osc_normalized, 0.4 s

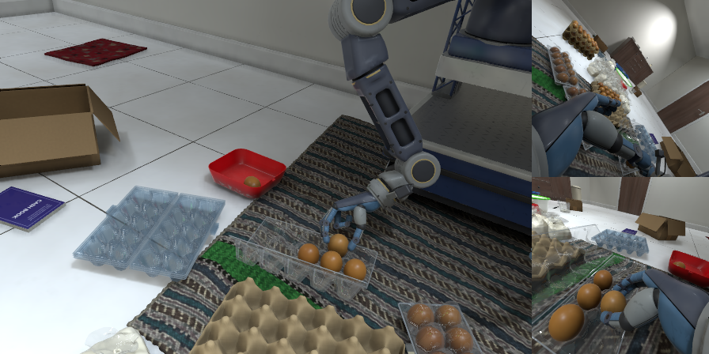R 611 -254 57, 60 12 -79, 19 -98 0, 35, tips 13 14 104, 20 61 105, 5 62 105, -9 36 47. L 566 53 225, 11 -98 13, -98 -9 18, 81, tips 13 10 103, 18 -89 104, 3 -89 105, -11 -90 102. Camera 1249 -39 592, -72 -45 -52, -57 82 7

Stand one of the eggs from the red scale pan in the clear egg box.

[0.000, 0.005, -0.034, 0.000, 0.000, 0.000, 0.50, -0.001, -0.024, 0.005, 0.003, 0.013, 0.001, 0.001, 0.010, 0.001, 0.000, 0.000, 0.000, 0.000, 0.001, 0.000, 0.000, 0.000, 0.000, -1.00, 0.000, 0.000, 0.000, 0.000, 0.000, 0.000, 0.000, 0.000, 0.000, 0.000, 0.000, 0.000]
